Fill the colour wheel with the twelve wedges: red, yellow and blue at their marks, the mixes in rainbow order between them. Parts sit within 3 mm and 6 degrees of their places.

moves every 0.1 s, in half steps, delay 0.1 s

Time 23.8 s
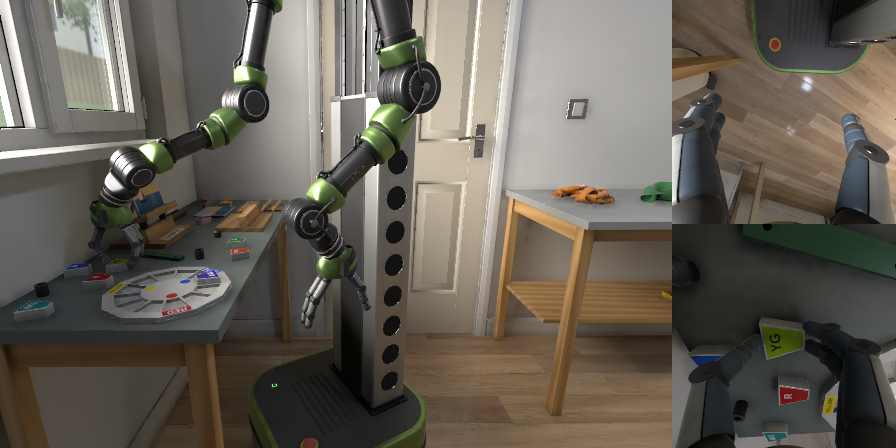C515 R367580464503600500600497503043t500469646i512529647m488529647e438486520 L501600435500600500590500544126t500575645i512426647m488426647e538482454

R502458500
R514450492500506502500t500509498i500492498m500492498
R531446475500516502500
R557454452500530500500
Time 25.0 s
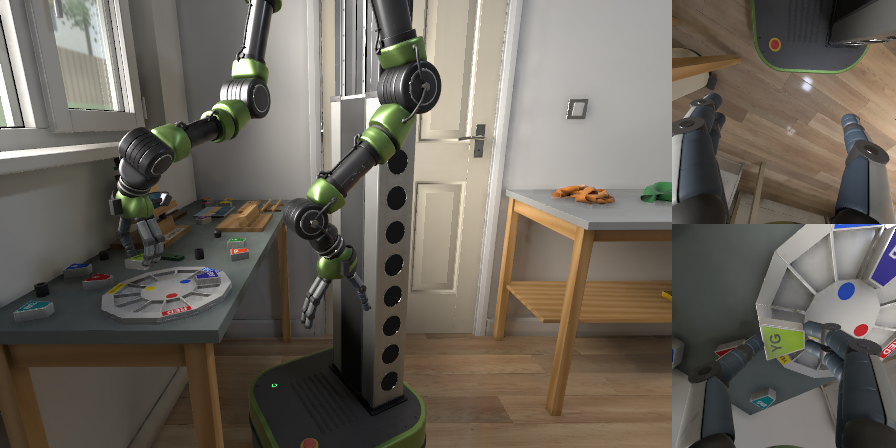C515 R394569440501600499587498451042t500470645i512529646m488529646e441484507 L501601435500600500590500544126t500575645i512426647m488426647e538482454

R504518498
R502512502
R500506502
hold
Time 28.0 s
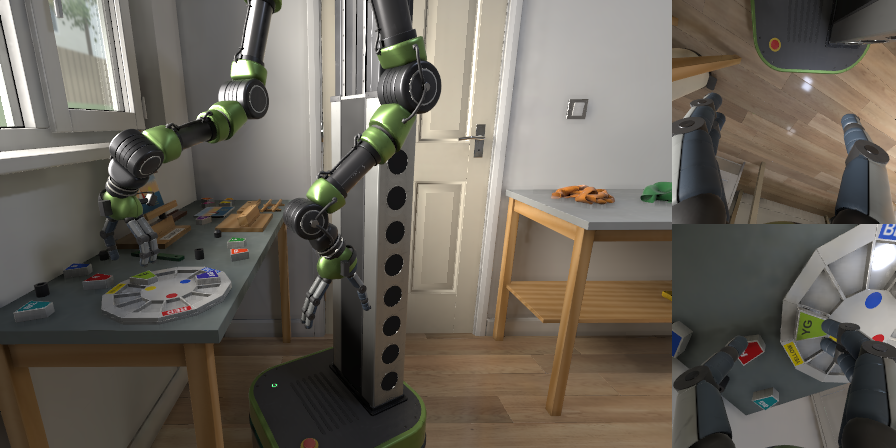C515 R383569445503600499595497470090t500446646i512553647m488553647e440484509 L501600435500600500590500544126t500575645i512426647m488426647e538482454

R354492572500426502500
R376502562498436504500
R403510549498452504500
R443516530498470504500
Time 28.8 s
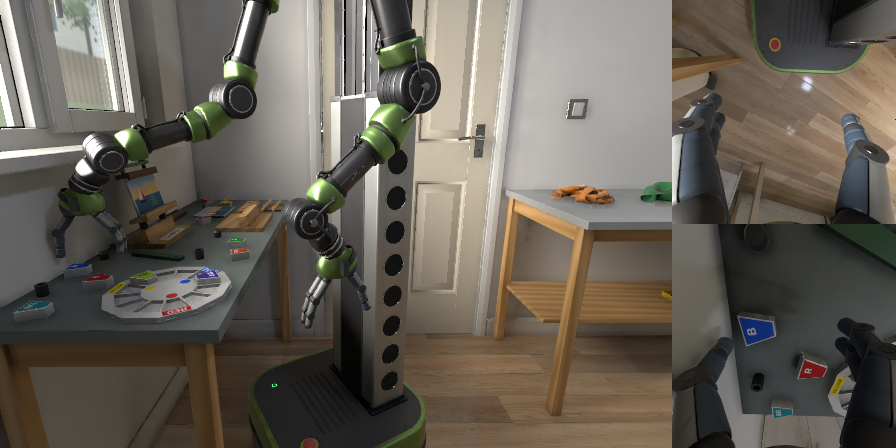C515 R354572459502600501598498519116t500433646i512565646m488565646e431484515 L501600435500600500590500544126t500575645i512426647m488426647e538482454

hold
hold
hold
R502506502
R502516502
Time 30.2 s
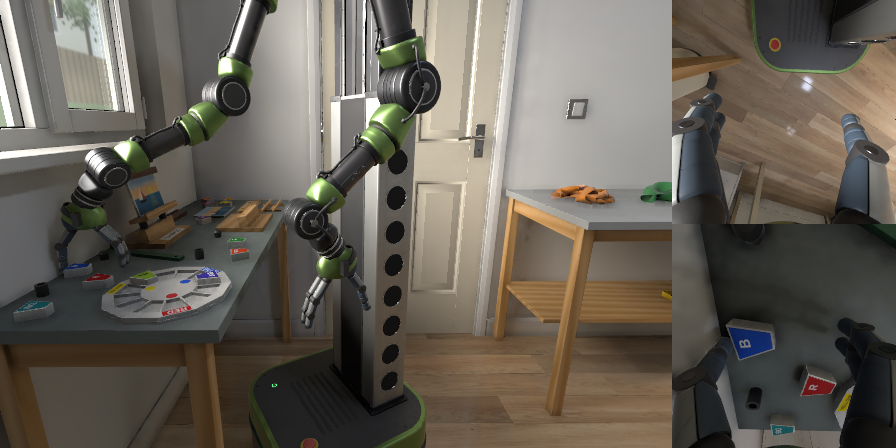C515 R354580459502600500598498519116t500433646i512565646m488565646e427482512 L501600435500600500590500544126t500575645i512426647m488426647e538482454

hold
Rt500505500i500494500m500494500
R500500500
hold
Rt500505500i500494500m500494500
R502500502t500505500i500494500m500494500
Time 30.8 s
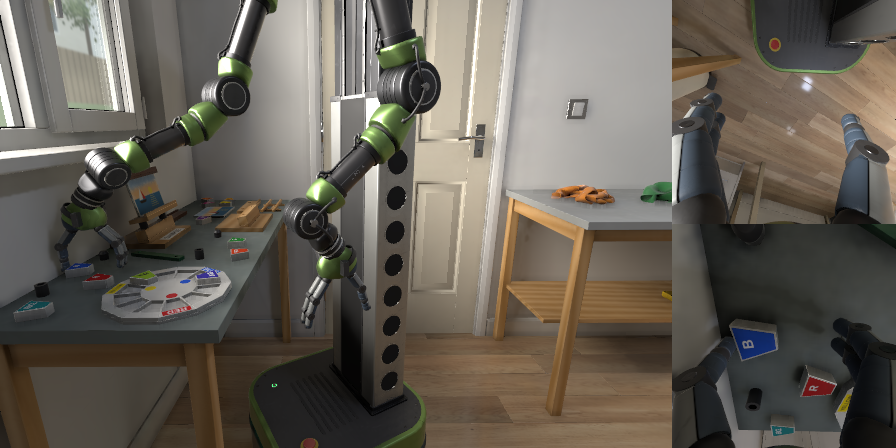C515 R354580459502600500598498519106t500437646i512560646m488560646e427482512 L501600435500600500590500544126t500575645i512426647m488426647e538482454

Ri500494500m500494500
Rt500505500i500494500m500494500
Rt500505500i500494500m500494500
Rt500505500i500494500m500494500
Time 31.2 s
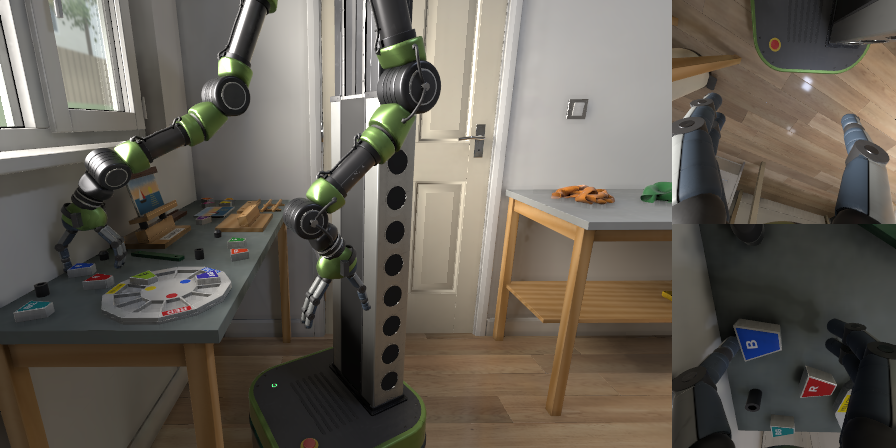C515 R354580459502600500598498519096t500442646i512554646m488554646e427482512 L501600435500600500590500544126t500575645i512426647m488426647e538482454

Rt500505500i500494500m500494500
Rt500505500i500494500m500494500
Rt500505500i500494500m500494500
Rt500505500i500494500m500494500
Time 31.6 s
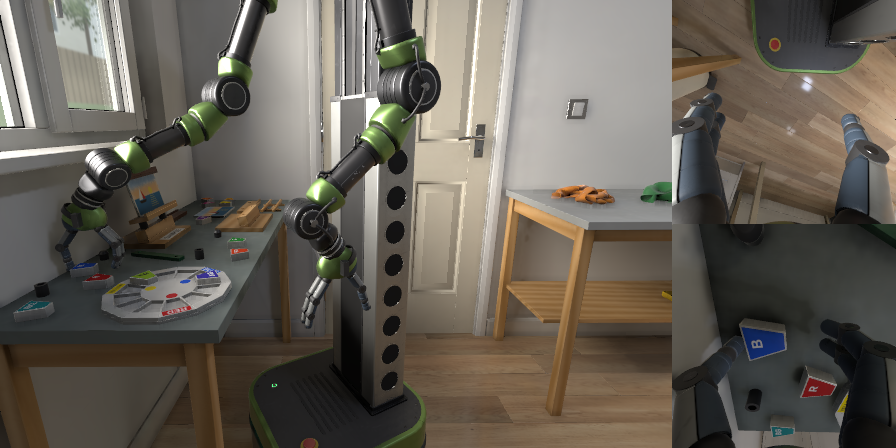C515 R354580459502600500598498519082t500448646i512547646m488547646e427482512 L501600435500600500590500544126t500575645i512426647m488426647e538482454

Rt500505500i500495500m500494500
Rt500505500i500495500m500495500
Rt500505500i500495500m500495500
Rt500505500i500495500m500495500
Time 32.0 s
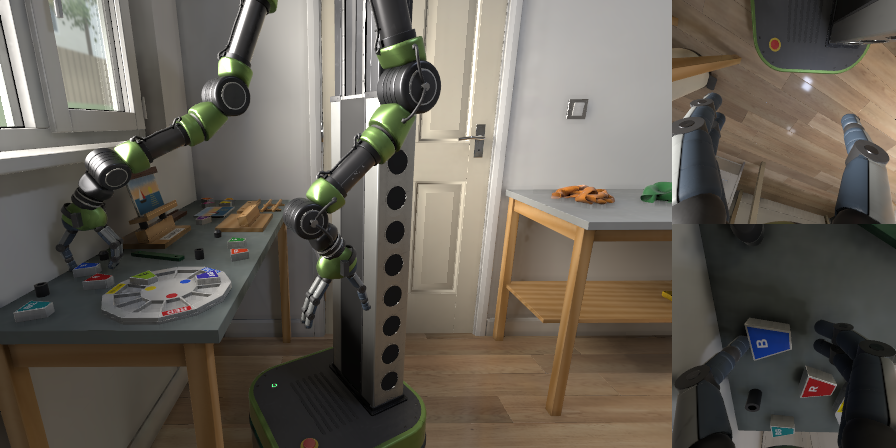C515 R354580459502600500598498519070t500453645i512540646m488540646e427482512 L501600435500600500590500544126t500575645i512426647m488426647e538482454

Rt500505500i500495500m500495500
Rt500505500i500495500m500495500
Rt500505500i500495500m500495500
Rt500505500i500495500m500495500
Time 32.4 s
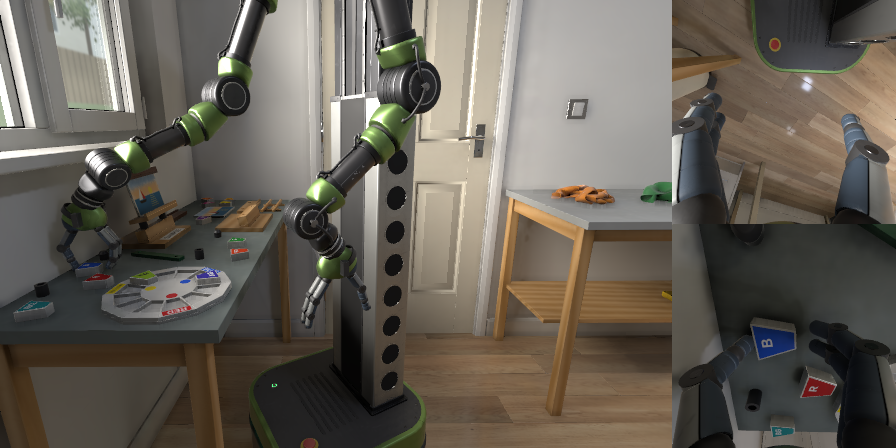C515 R354580459502600500598498519059t500459646i512535646m488535646e427482512 L501600435500600500590500544126t500575645i512426647m488426647e538482454

Rt500505500i500495500m500495500
Rt500505500i500495500m500495500
Rt500505500i500495500m500495500
Rt500505500i500495500m500495500
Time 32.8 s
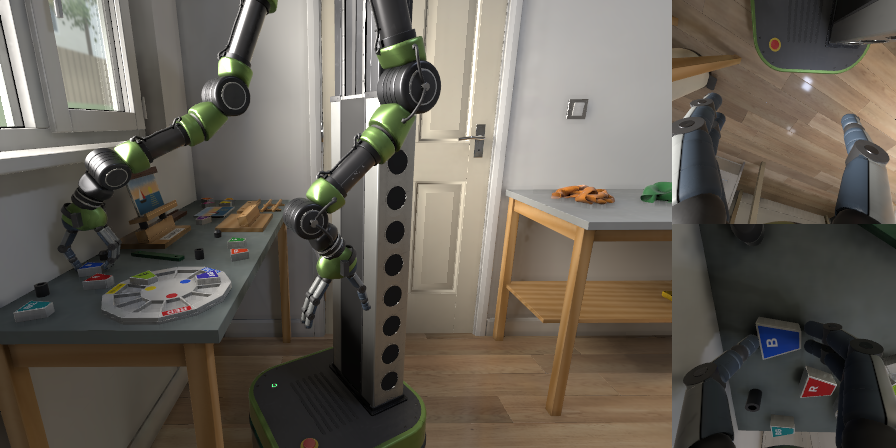C515 R354580459502600500598498519048t500464646i512529646m488529646e427482512 L501600435500600500590500544126t500575645i512426647m488426647e538482454

Rt500501500i500495500m500495500
Rt500502500i500499500m500499500
Rt500506498i500497499m500497499
Rt500511498i500495499m500495499
hold
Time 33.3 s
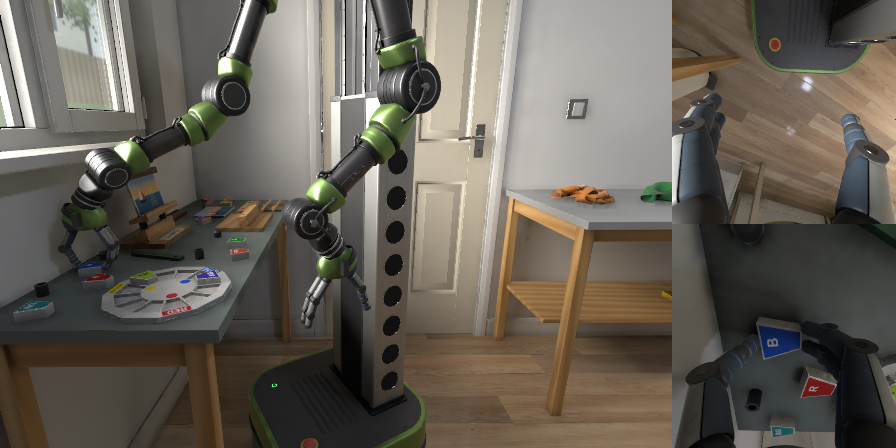C515 R354580459502600500598498519044t500466646i512527647m488527647e427482512 L501600435500600500590500544126t500575645i512426647m488426647e538482454

Ri500493498m500493498
hold
R502494500i500492498
R502486500
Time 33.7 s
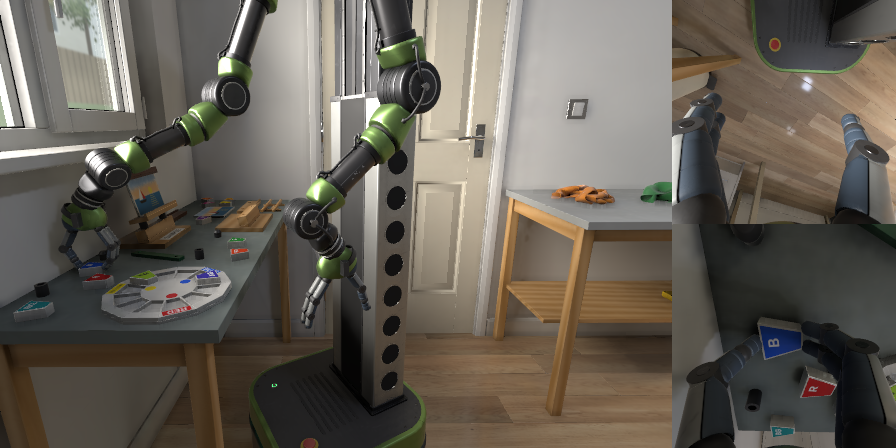C515 R354580459502600500598498519042t500468645i512527646m488527646e427482512 L501600435500600500590500544126t500575645i512426647m488426647e538482454

R502472500
R502458502500502500500
R512448498500512500500
R530446495500530500500
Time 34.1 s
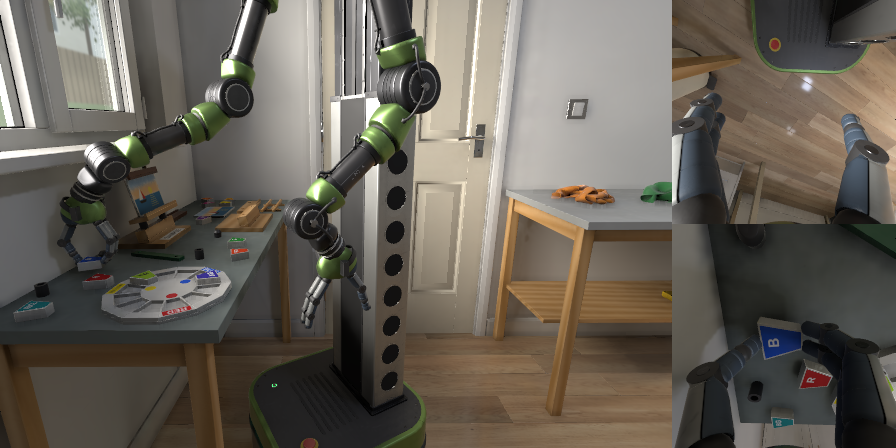C515 R354575459502600500598498518042t500468645i512527646m488526646e429483513 L501600435500600500590500544126t500575645i512426647m488426647e538482454

R558456490500552500500
R582468486500576502500
R599482481502596502500
R607490479502606502500
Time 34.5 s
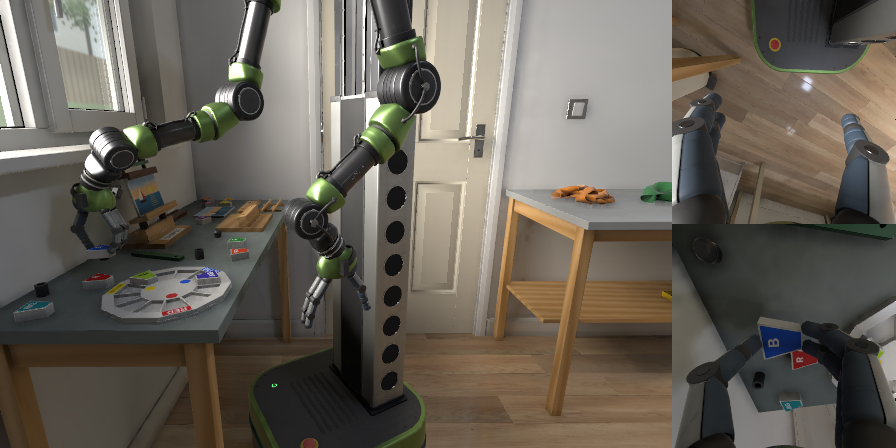C515 R364568457502600500599498485042t500468645i512527646m488526646e435485516 L501600435500600500590500544126t500575645i512426647m488426647e538482454

R611496479502610502500
R613500479500610500500
R613500479498610500500
R613498479494610500500
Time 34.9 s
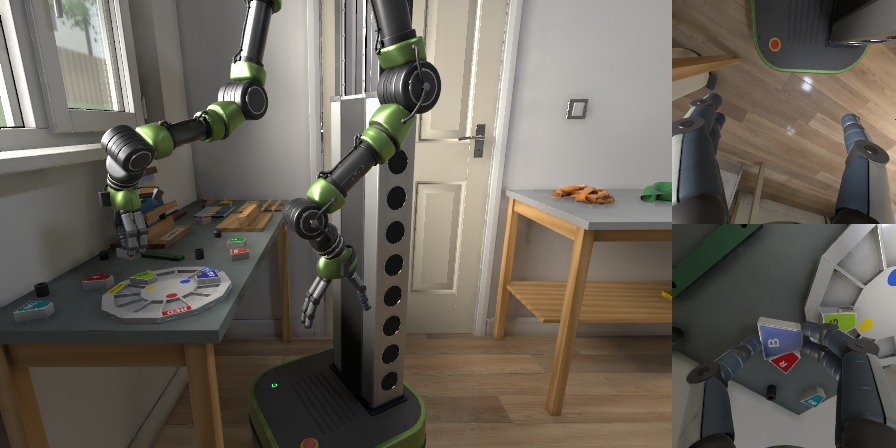C515 R381568454500600499575499434042t500468645i512527646m488526646e439484512 L501600435500600500590500544126t500575645i512426647m488426647e538482454

R613498481492610500500
R616500482488610498500
R616500482486608496500
R614500483488606492500
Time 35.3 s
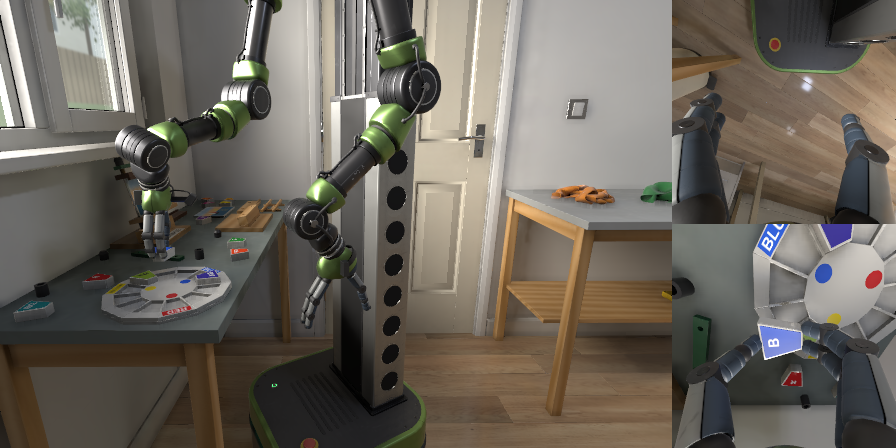C515 R403568449496600493511494401042t500468645i512527646m488526646e441484509 L501600435500600500590500544126t500575645i512426647m488426647e538482454

R602502483490596490500
R582508488494578490500
R556514490502556490500
R532522493512532490500
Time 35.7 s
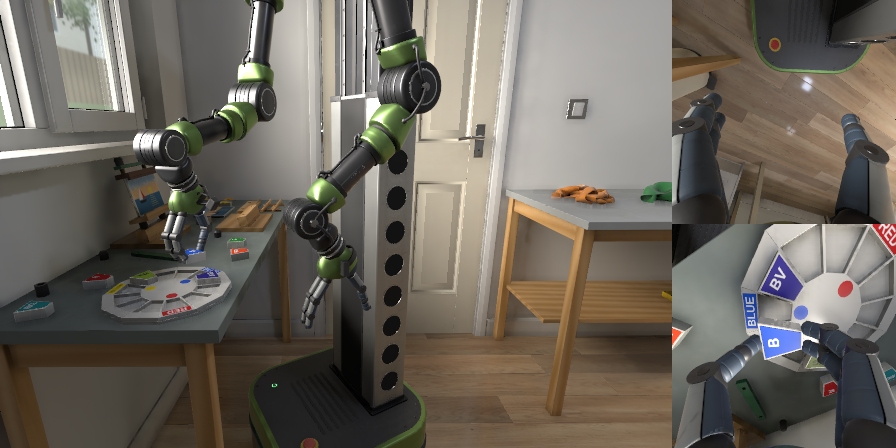C515 R419568446495599490459489410042t500468645i512527646m488526646e445485512 L501600435500600500590500544126t500575645i512426647m488426647e538482454

R514522496516514490500
R504520496
R502512500
R500506502
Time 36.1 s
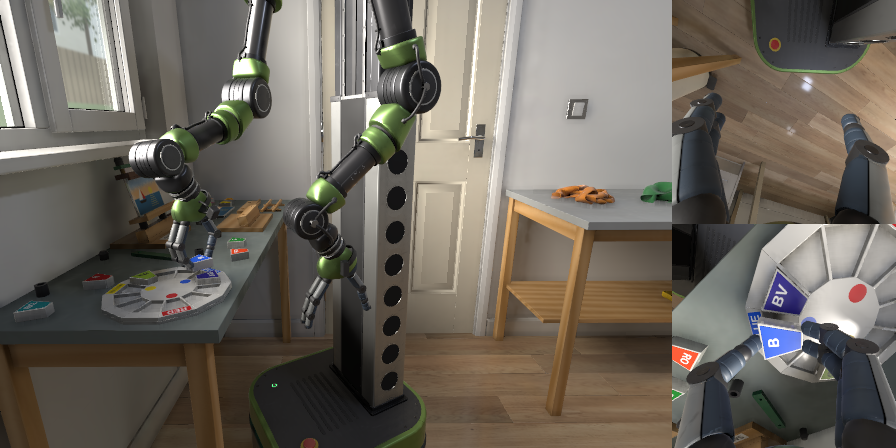C515 R422572445499600498450497414042t500468645i512527646m488526646e443483506 L501600435500600500590500544126t500575645i512426647m488426647e538482454

hold
hold
hold
hold
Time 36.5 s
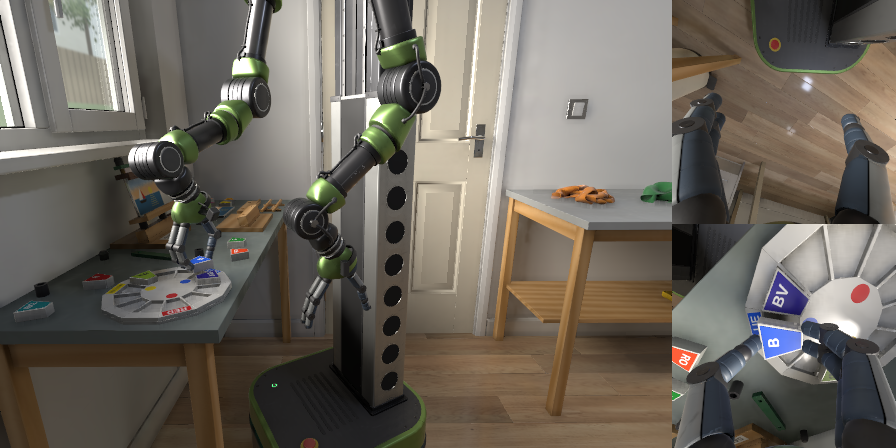C515 R422573446499600498450498414042t500468645i512527646m488526646e442483505 L501600435500600500590500544126t500575645i512426647m488426647e538482454

R502504500500498500500
R502510500500496500500
R502516500
R502520502500496500500
R500520502
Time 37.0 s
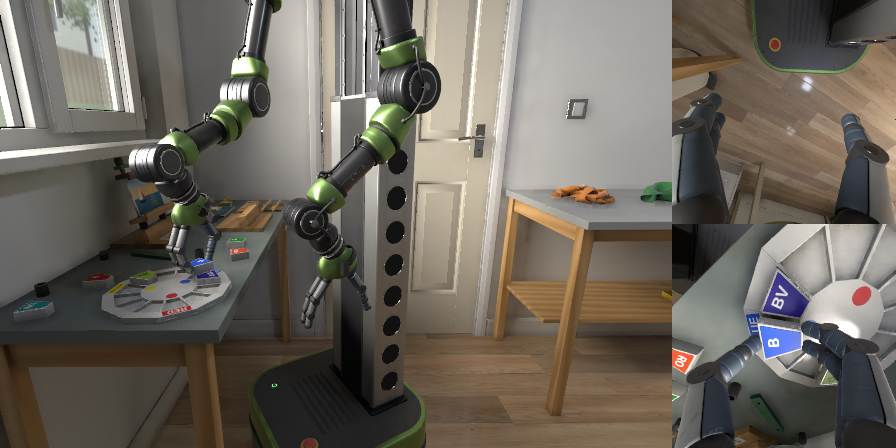C515 R422574445499600498451498413042t500468645i512527646m488526646e442483504 L501600435500600500590500544126t500575645i512426647m488426647e538482454

R500520502
R500514500
R500510500
R502506502
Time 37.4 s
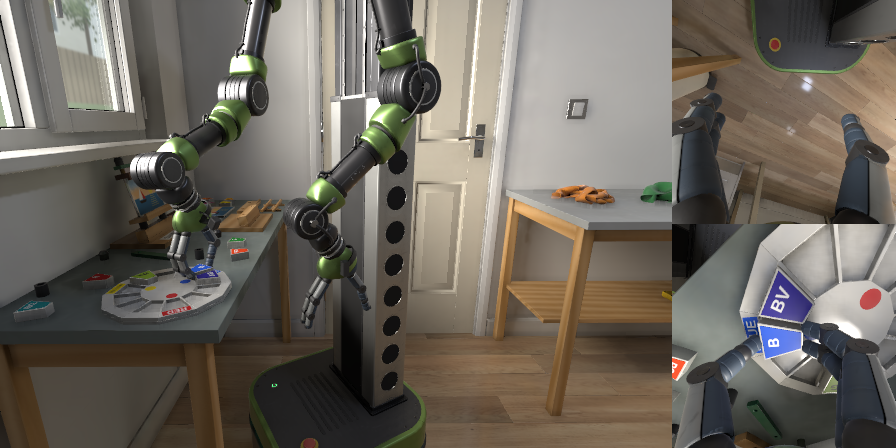C515 R422578445499600498452498412042t500468645i512527646m488526646e441482502 L501600435500600500590500544126t500575645i512426647m488426647e538482454

hold
hold
hold
hold
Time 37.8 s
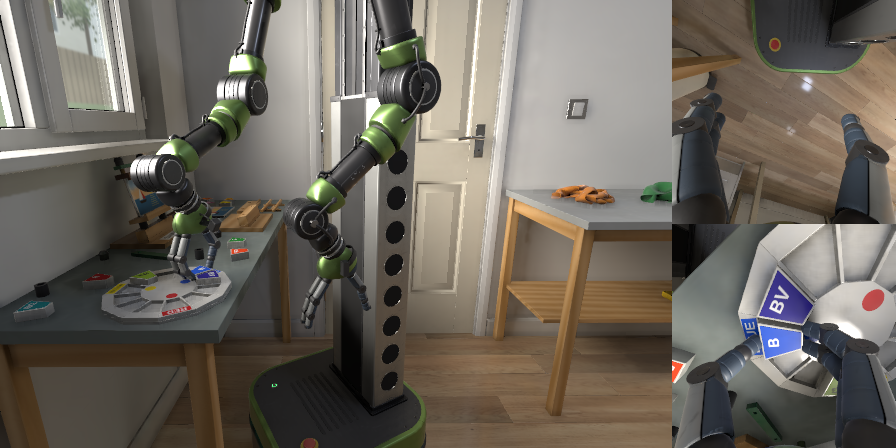C515 R422579445499600498452498412042t500468645i512527646m488526646e441482502 L501600435500600500590500544126t500575645i512426647m488426647e538482454

hold
R500502504
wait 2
Rt500507499i500494499m500494499
Rt500503500i500498500m500498500
R500500502498500502500t500499500i500501500m500501500
R502494502496500502500t500498500i500502500m500502500
R502482506492502504500t500497500i500503500m500503500
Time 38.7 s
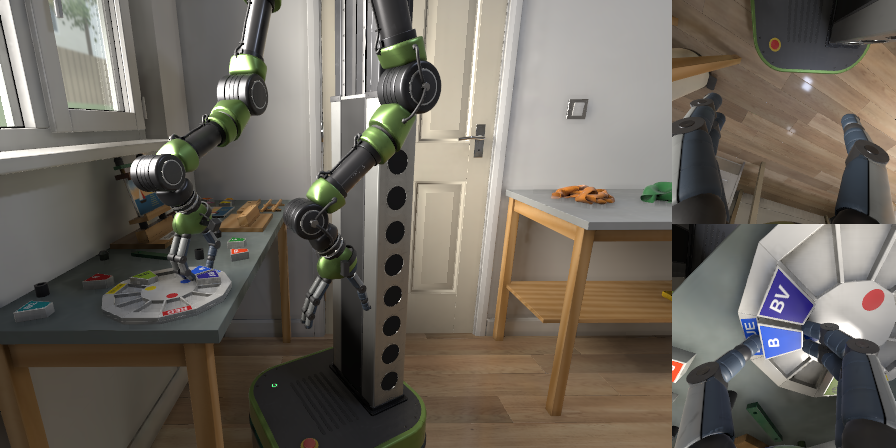C515 R422579445499600498452498412043t500467645i512527647m488527647e441482502 L501600435500600500590500544126t500575645i512426647m488426647e538482454

R502466514490506504500t500496500i500504500m500504500
R503456538488518504500t500489500i500513500m500513500
R508452570488534502500t500492500
R511458608492552500500
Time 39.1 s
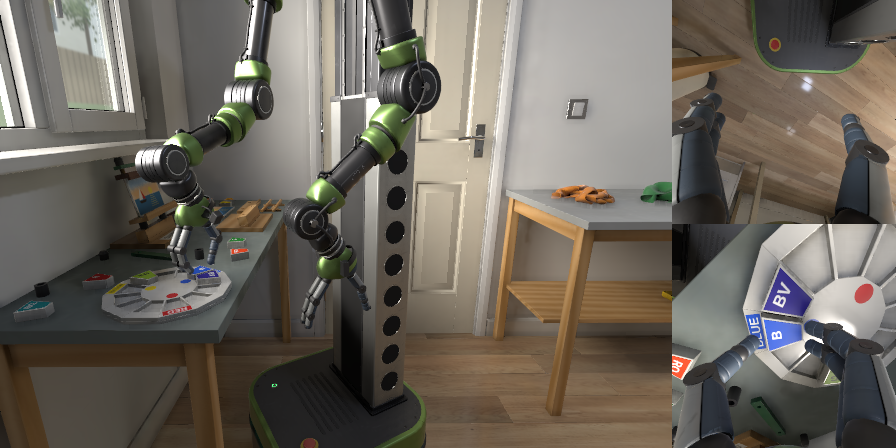C515 R422574447497600493449492414054t500462646i512533647m488533647e444485511 L501601435500600500590500544126t500575645i512426647m488426647e538482454

R514466634494566498500
R515480650498574496500
R517490656502578496500
R517498656506580494500
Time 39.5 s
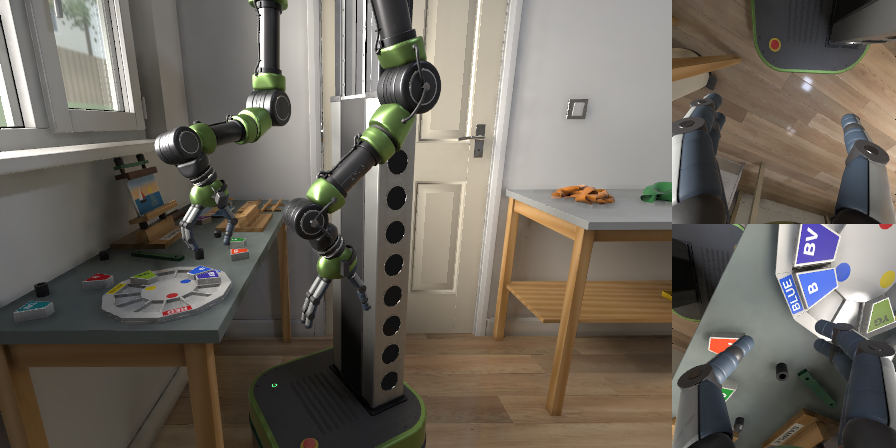C515 R424568468494599490423489438068t500457645i512542647m488541647e454489535 L501600435500600500590500544126t500575645i512426647m488426647e538482454

R517500652508580492500
R516506644508576492500
R514512630508568494500
R511520598506550496500
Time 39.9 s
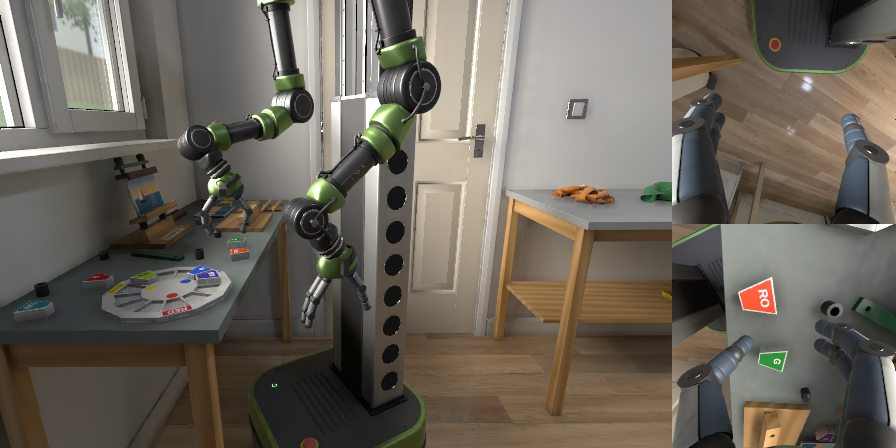C515 R426568491495600495404494474068t500457645i512542647m488541647e470486551 L501600436500600500590500544126t500575645i512426647m488426647e538482454

R508522564506532498500
R503522532504516498500
R500518512
R500512502
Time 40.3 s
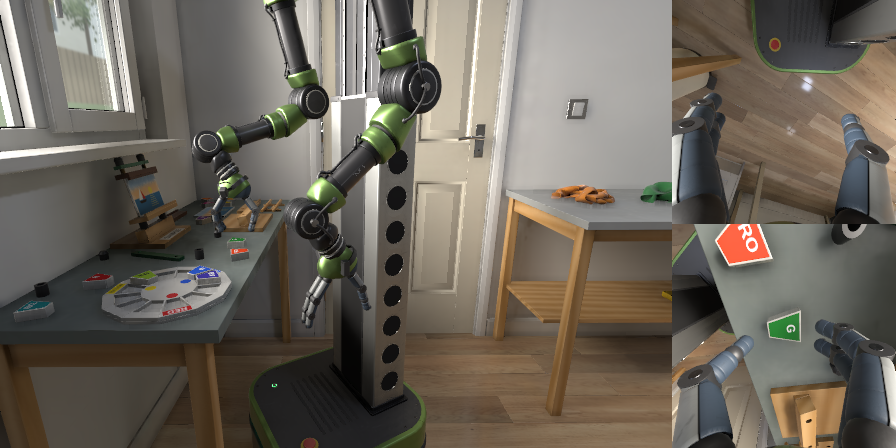C515 R428571508498600500400498504068t500457645i512542647m488541647e479484551 L501600436500600500590500544126t500575645i512426647m488426647e538482454

R500506500
hold
hold
hold
hold
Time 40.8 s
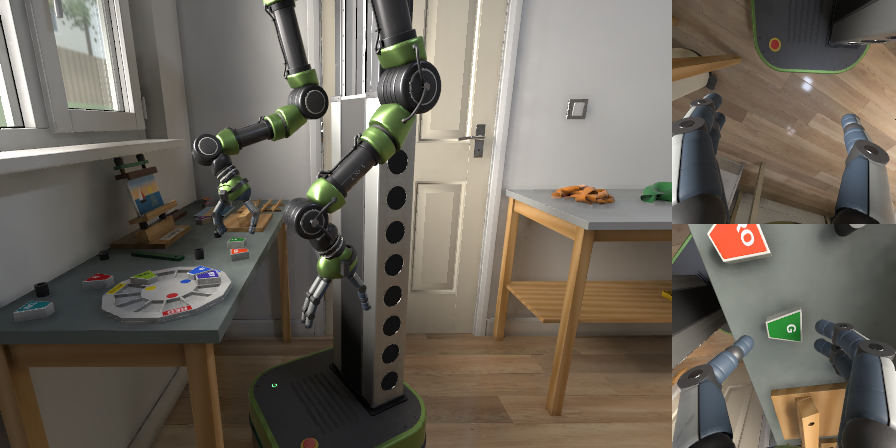C515 R428573508498600500400498504068t500457645i512542647m488541647e479484551 L501600435500600500590500544126t500575645i512426647m488426647e538482454

hold
R498498498
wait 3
R500508500t500504500i500496500m500496500
R500518500t500505500i500495500m500495500
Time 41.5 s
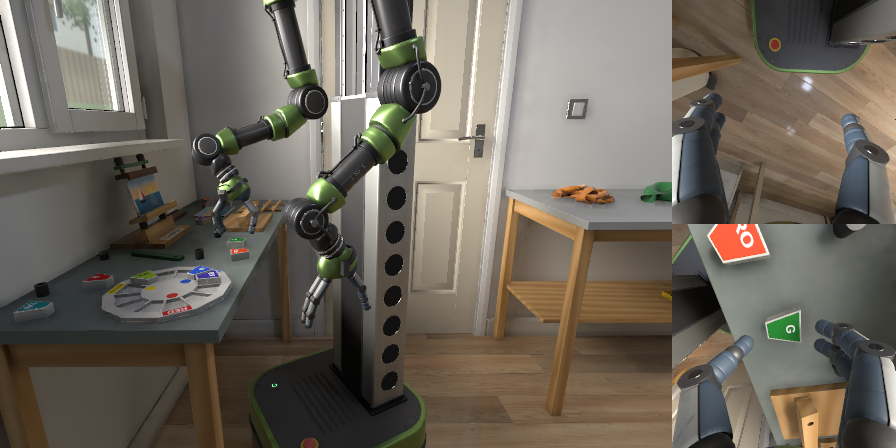C515 R428573508498600500400498504068t500457645i512542647m488541647e479484551 L501600435500600500590500544126t500575645i512426647m488426647e538482454

R500530500t500505500i500495500m500495500
R500534500t500505500i500495500m500495500
R500532500t500505500i500495500m500495500
R500524500t500505500i500495500m500495500
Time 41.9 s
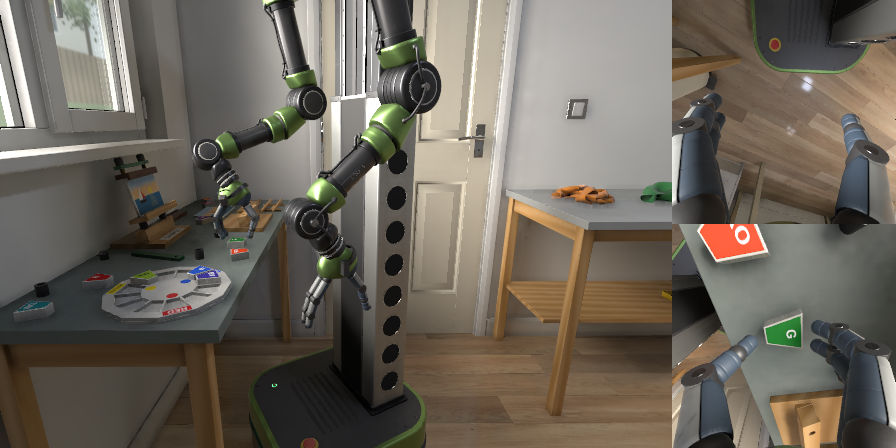C515 R428577508498600500400498504058t500462645i512537647m488537647e477484550 L501600435500600500590500544126t500575645i512426647m488426647e538482454

Rt500505500i500495500m500495500
Rt500505500i500495500m500495500
Rt500505500i500495500m500495500
Rt500505500i500495500m500495500
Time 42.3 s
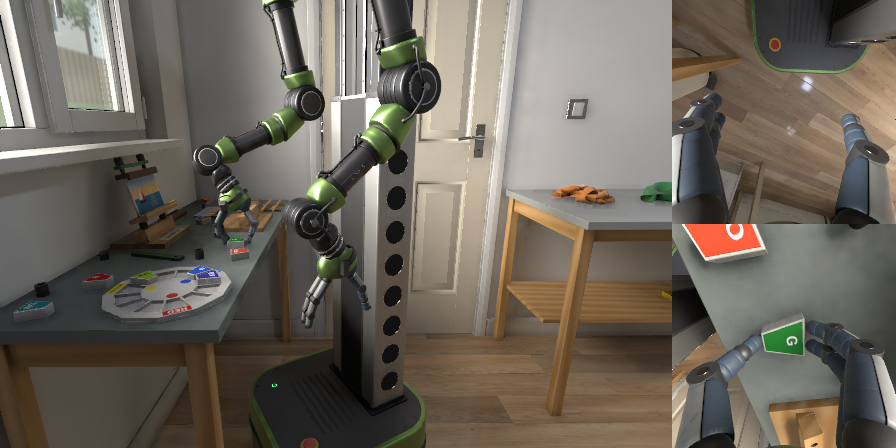C515 R428580508498600500400498504046t500468646i512531647m488531647e476485549 L501600435500600500590500544126t500575645i512426647m488426647e538482454

Rt500501500i500499500m500499500
Rt500504499i500497499m500497499
R500496500t500508498i500494499m500494499
R500488500t500510497i500493498m500493498
R500474500
R500458498t500509498i500492498m500492498
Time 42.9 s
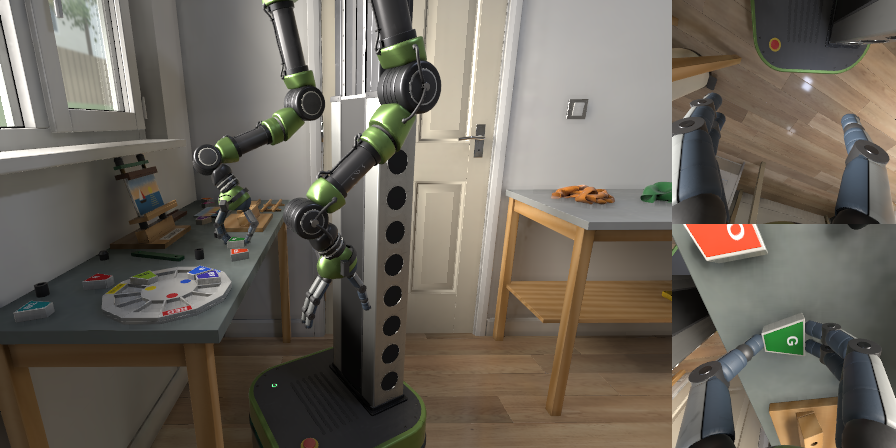C515 R428579508498600500400498504042t500470645i512529647m488529647e476485549 L501600435500600500590500544126t500575645i512426647m488426647e538482454

R494450484500508500500
R485448462500518500500
R472456429500534500500
R457470397500548500500
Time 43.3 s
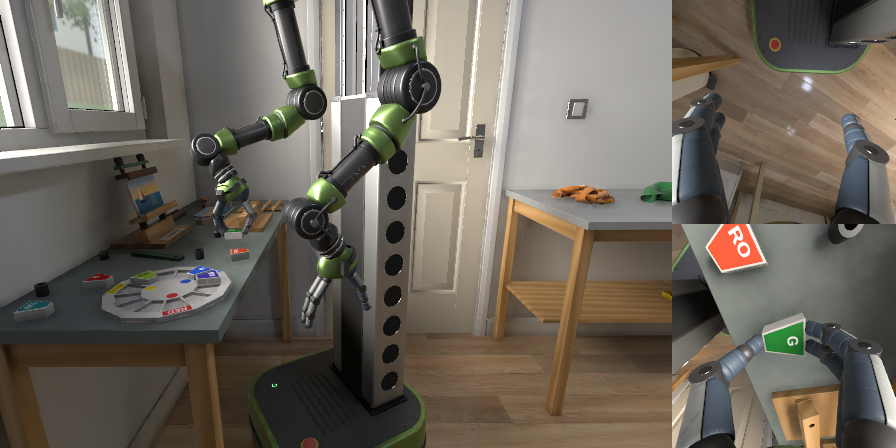C515 R427572505498600500400498509042t500470645i512529647m488529647e477484551 L501600436500600500590500544126t500575645i512426647m488426647e538482454

R448482372498558500500
R444492360498564500500
R442496356498566498500
R442498356498568498500
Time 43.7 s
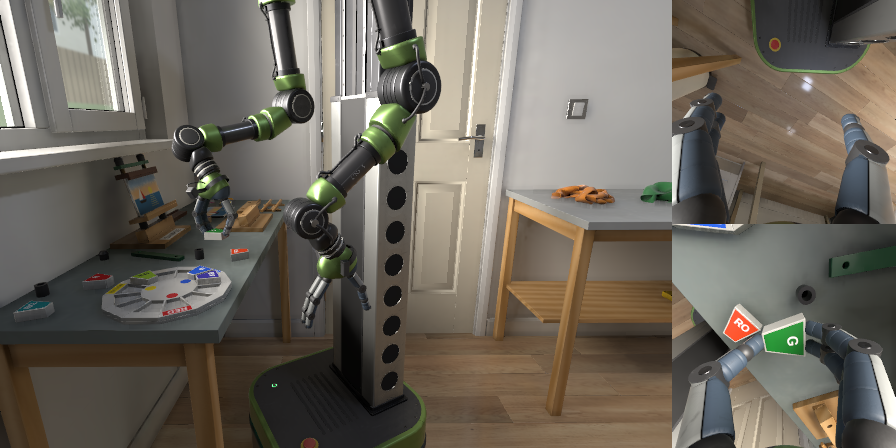C515 R420568489498600501406497534042t500470645i512529647m488529647e466487546 L501600435500600500590500544126t500575645i512426647m488426647e538482454

R442498356498568500500
R444498358498566500500
R448502372498560500500
R459506397498548500500
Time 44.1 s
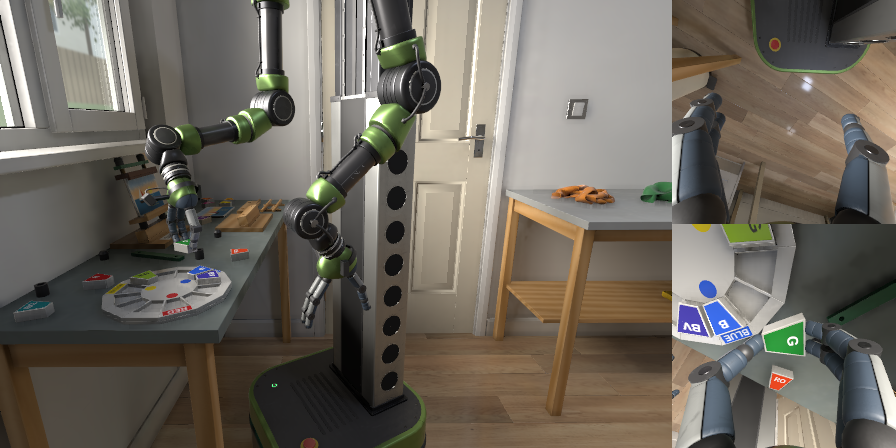C515 R408568461499600502431498572042t500470645i512529647m488529647e453489534 L501600435500600500590500544126t500575645i512426647m488426647e538482454

R472514431498534502500
R483520463
R494522486498508502500
R498520498
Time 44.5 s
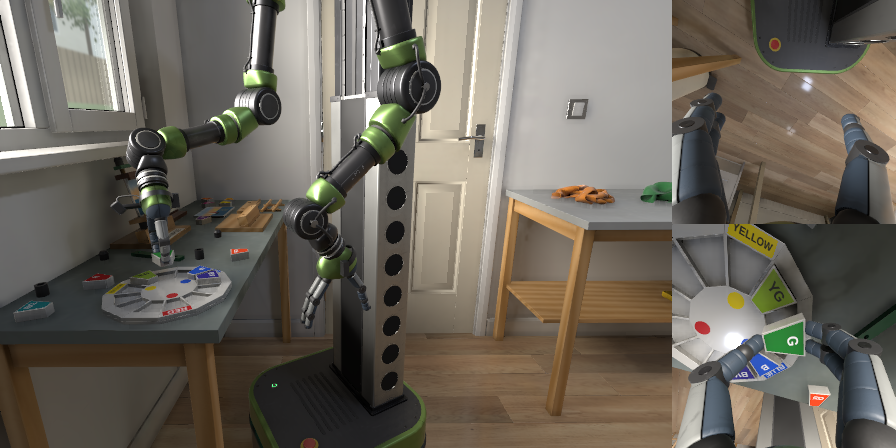C515 R403570446500600502449498586042t500470645i512529647m488529647e445488525 L501600435500600500590500544126t500575645i512426647m488426647e538482454

R500512502
R500506502
hold
hold
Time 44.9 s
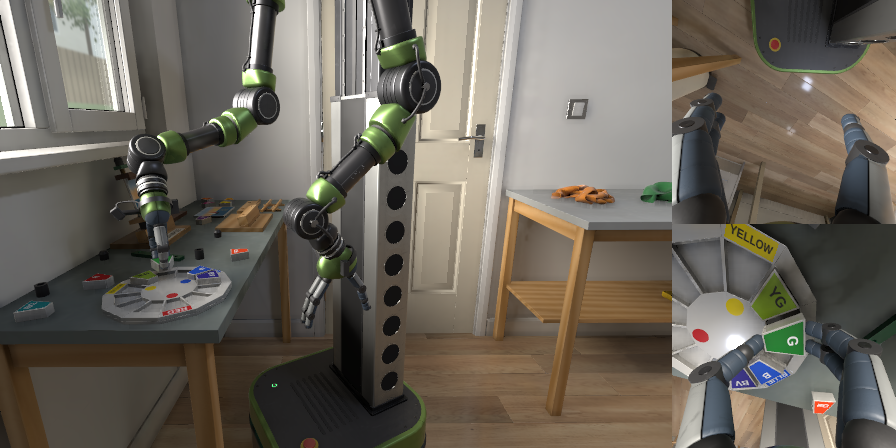C515 R402573446499600502450498587042t500470645i512529647m488529647e445488524 L501600435500600500590500544126t500575645i512426647m488426647e538482454

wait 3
R502498502
hold
hold
R502504502
R502508502
R502516502
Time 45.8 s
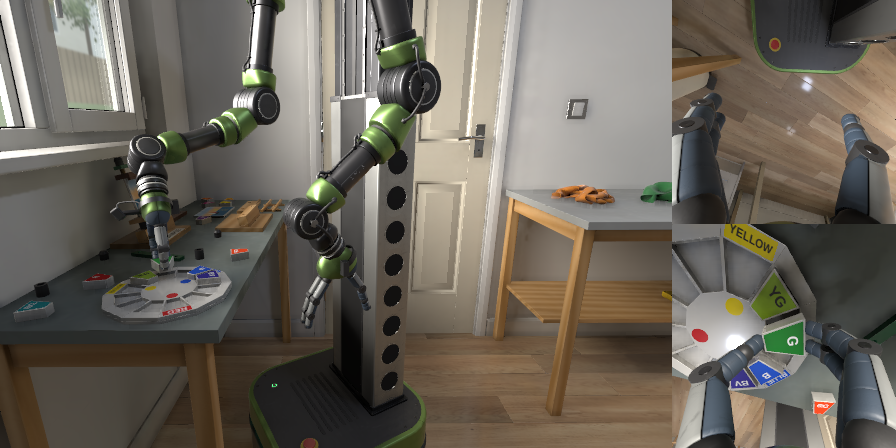C515 R402573446499600502450498587042t500470645i512529647m488529647e445488524 L501600435500600500590500544126t500575645i512426647m488426647e538482454

R502520502
R502522502
R500520500
R500516500
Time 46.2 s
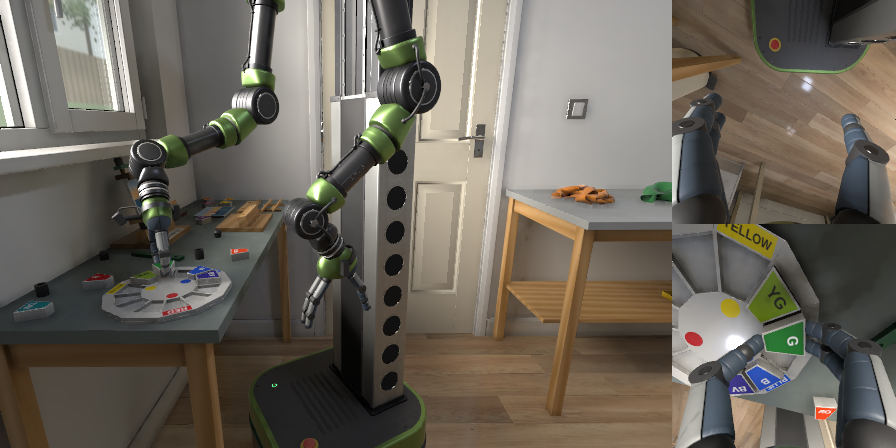C515 R402576446499600501450498587042t500470645i512529647m488529647e444487523 L501600435500600500590500544126t500575645i512426647m488426647e538482454

R500510500
hold
R502502502
R502500502
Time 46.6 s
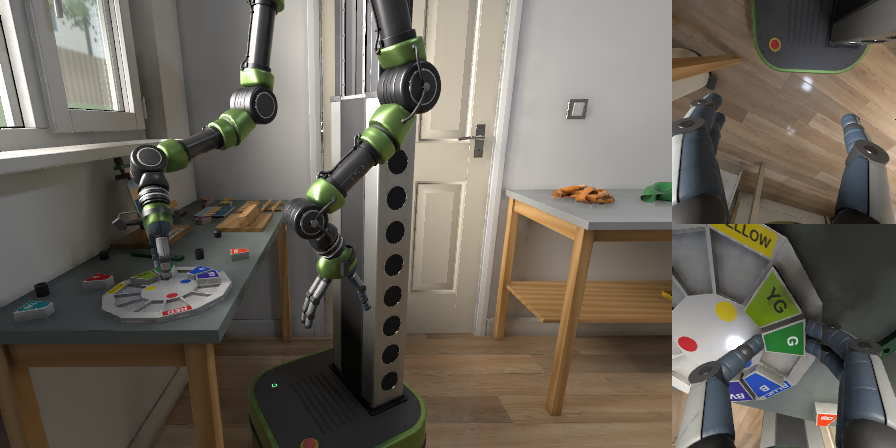C515 R402578446499600502450498587042t500470645i512529647m488529647e443487522 L501600435500600500590500544126t500575645i512426647m488426647e538482454

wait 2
Rt500504499i500496499m500496499
R500500502t500501500i500499500m500499500
R500498502t500498500i500502500m500502500
R500490502t500497500i500503500m500503500
R500474506500496500500t500496500i500504500m500504500
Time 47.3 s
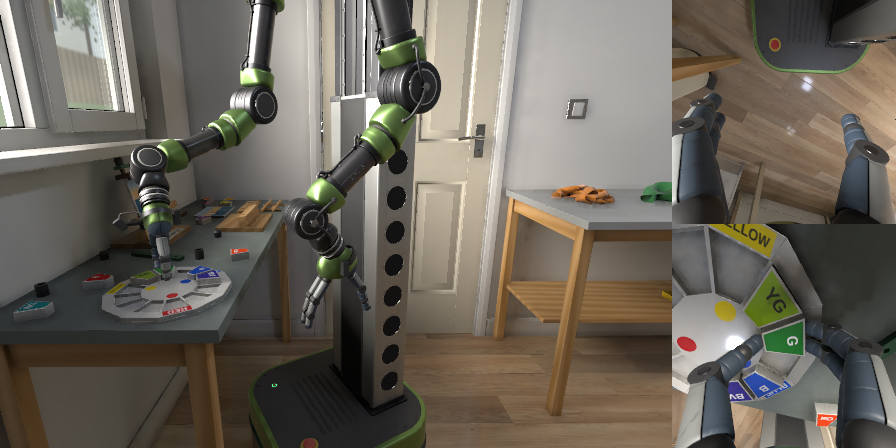C515 R402579446499600501450498587045t500469645i512531647m488531647e443487522 L501600435500600500590500544126t500575645i512426647m488426647e538482454

R499456518500490500500t500493500i500508500m500508500
R492438550498468502500t500490500i500510500m500510500
R483426587496446508500
R476414623491424520500
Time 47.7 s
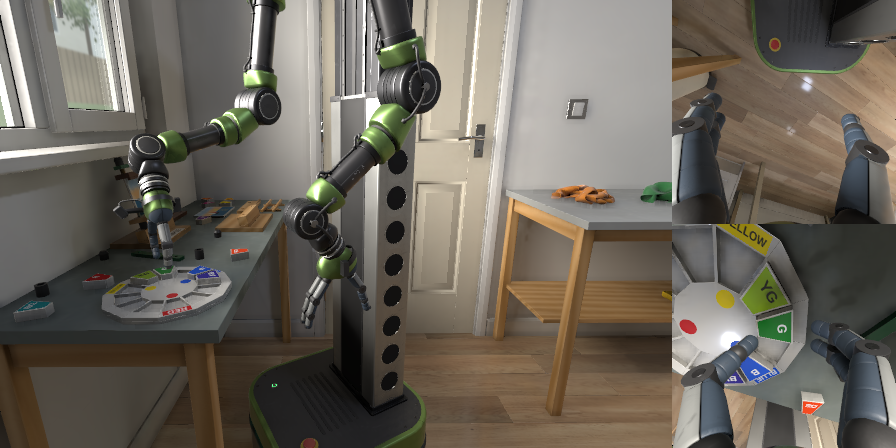C515 R401571451498600501441498581061t500460645i512539647m488539647e446488525 L501600435500600500590500544126t500575645i512426647m488426647e538482454

R473410649489410532500
R473412665491404544500
R473418669498404552500
R473432669510408552500
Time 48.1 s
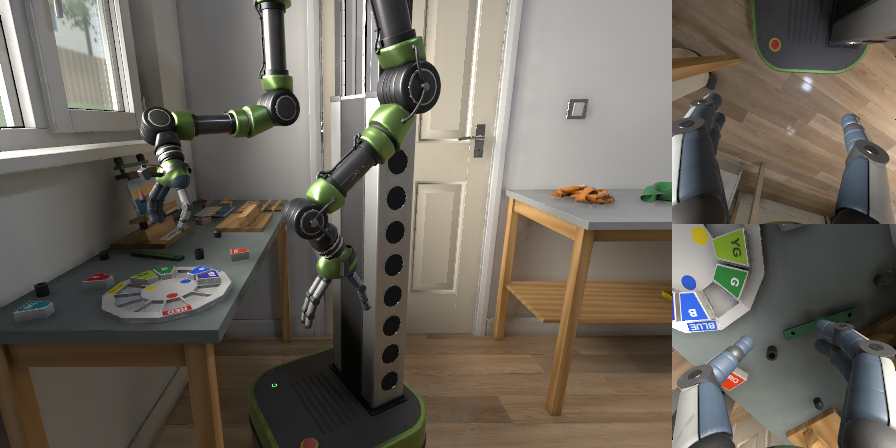C515 R396556476480597489410486541067t500457645i512542647m488542647e458489538 L501600435500600500590500544126t500575645i512426647m488426647e538482454

R473446667521412545500
R473468665535418535500
R471484665543422527500
R471494665547426519500
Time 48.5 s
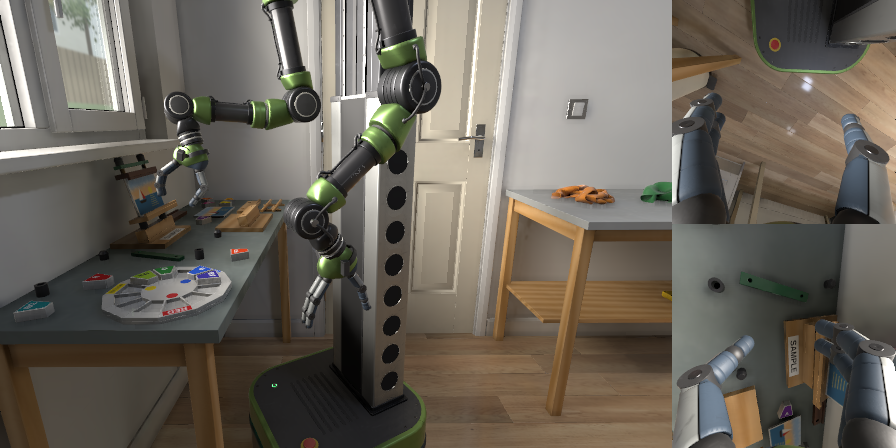C515 R391547504463591484409461489068t500457645i512542647m488542647e474486544 L501600436500600500590500544126t500575645i512426647m488426647e538482454

R473498667548430511500
R475500667550432500500
R475500667548434491500
R475500667543436477500
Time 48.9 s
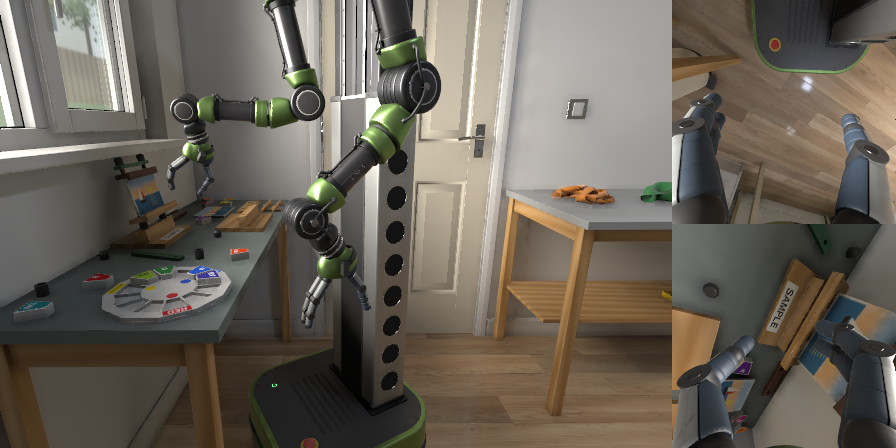C515 R386546533463592492426465443068t500457645i512542647m488542647e479485539 L501600435500600500590500544126t500575645i512426647m488426647e538482454

R475500669537438465500
R477500671527440457500
R481500673517440455500
R485500675509442462500
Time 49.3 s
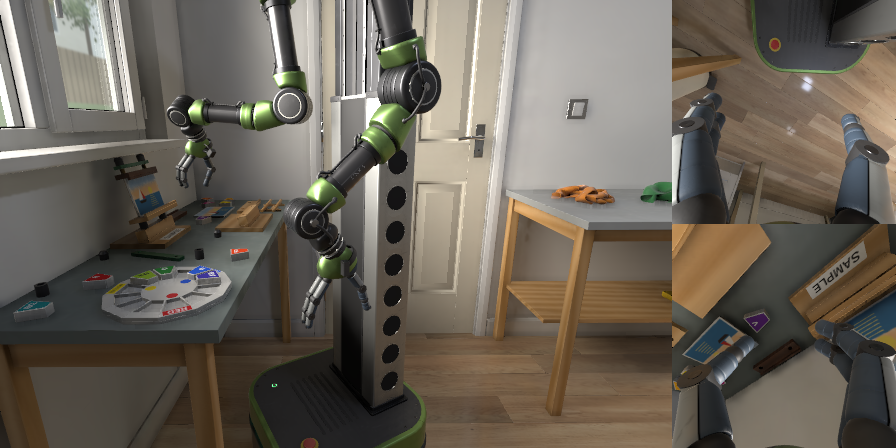C515 R383547558480598499445488417068t500457645i512542647m488542647e470487533 L501600435500600500590500544126t500575645i512426647m488426647e538482454

R489500674505444472500
R493498674504448484500
R495498672502452492500
R497498672502456498500
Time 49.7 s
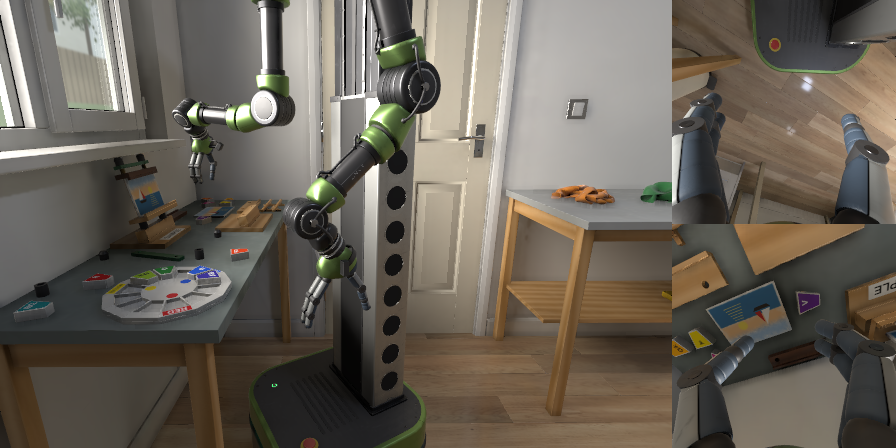C515 R381547591499600498478498403068t500457645i512542647m488542647e455489535 L501600436500600500590500544126t500575645i512426647m488426647e538482454

R497500672502458500500
R499500672504460502500
R499498672504464502500
R499498672502468502500
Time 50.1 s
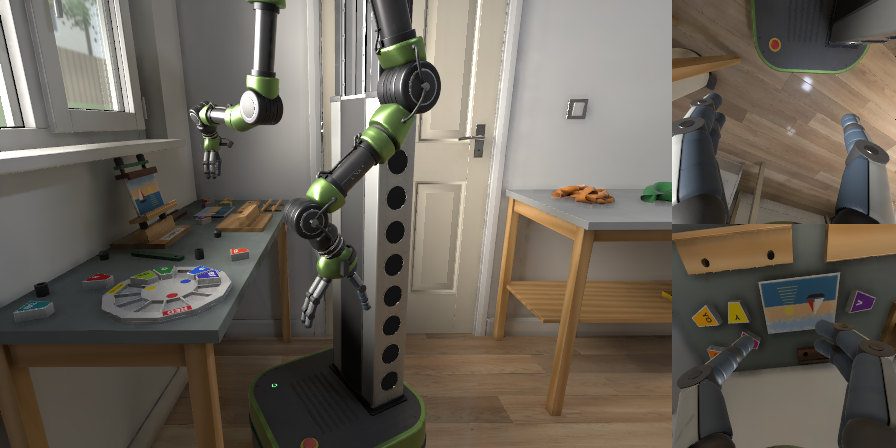C515 R380547620500600497502497400068t500457645i512542647m488542647e444488543 L501600436500600500590500544126t500575645i512426647m488426647e538482454

R499498670502470500500
R501498660502474500500
R500496642502480502500
R501496604502486502500
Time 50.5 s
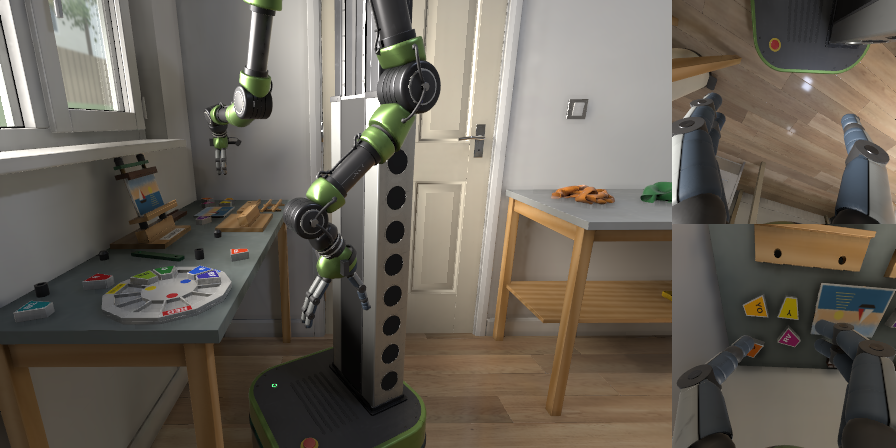C515 R380547649501600497519497402068t500457645i512542647m488542647e434483561 L501600436500600500590500544126t500575645i512426647m488426647e538482454

R500496564
R501496530
hold
hold
